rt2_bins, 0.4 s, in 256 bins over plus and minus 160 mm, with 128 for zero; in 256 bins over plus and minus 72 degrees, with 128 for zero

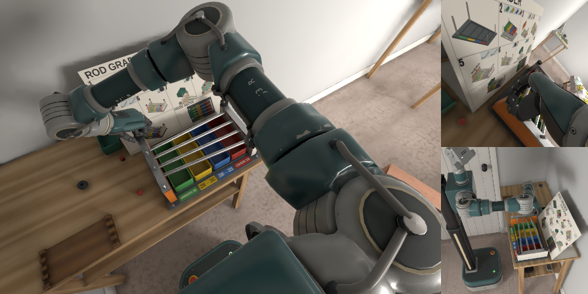R 538 -2 132, 1 0 -100, 32 -95 0, 20, tips 15 30 124, 24 64 125, 5 66 125, -10 42 56, -22 41 51. Base. Head -32 59. Camera 113 -38 628, 44 -28 -86, -53 -85 0

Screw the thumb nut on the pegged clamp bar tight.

0 129 127 128 128 128 50 241 128 128 128 128 128 128 128 128 128 128 128 128 128 128 128 128 128 128 128 128
